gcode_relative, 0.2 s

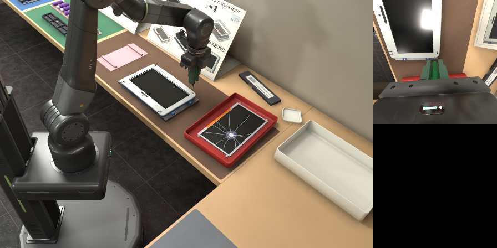R 480 226 104, -1 1 -100, 71 71 0, 17. Base. Camera 370 -765 900, 7 69 -72, 100 -4 5

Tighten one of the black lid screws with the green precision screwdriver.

G91 G1 X0.3 Y3.8 Z0.4 A-0.1 B0.1 C23.8 S0.0
